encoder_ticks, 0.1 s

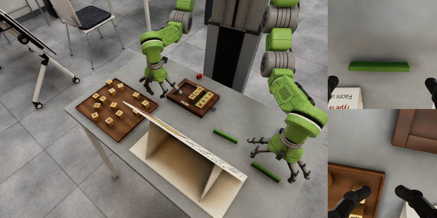R joints -9 -25 66 70 123 145 37, 439 -139 75, -2 1 -100, -7 100 1, 126, tips 18 -104 128, 18 104 128, -18 24 146, -18 -24 147. L joints 23 15 28 66 126 140 2, 529 390 61, 0 0 -100, 19 98 0, 126, tips 18 99 131, 18 -103 128, -18 -67 146, -18 68 147. Torso joints 761. Base. Camera 986 283 782, -51 -38 -77, -53 85 -6
1949,1764,2800,2842,3444,3703,2468,126,18,-104,128,18,104,128,-18,24,146,-18,-24,147,2313,2222,2368,2796,3480,3645,2065,126,18,99,131,18,-103,128,-18,-67,146,-18,68,147,761,0,0,2048

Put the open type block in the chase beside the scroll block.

2034,1834,2805,2745,3470,3652,2366,126,18,-104,127,18,104,128,-18,24,146,-18,-23,147,2313,2229,2353,2806,3476,3650,2062,126,18,99,131,18,-103,128,-18,-67,147,-18,68,146,761,0,0,2048
